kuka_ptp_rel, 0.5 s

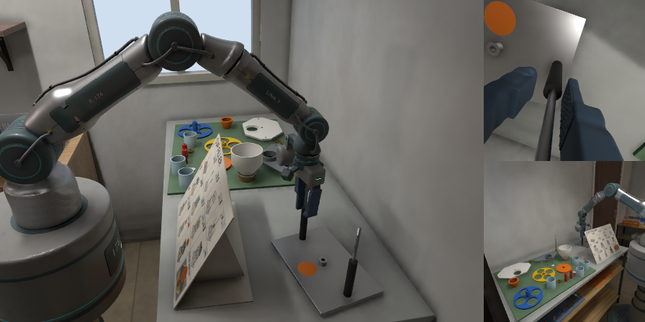R joints -1 52 79 1 49 -13, 686 14 124, 0 1 -100, -23 97 1, 32. Torso joints 243. Base. Camera 405 -780 733, 12 86 -49, 99 -15 -1

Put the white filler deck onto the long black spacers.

PTP_REL {A1 0.02, A2 -4.60, A3 -0.63, A4 -0.06, A5 5.20, A6 0.07}
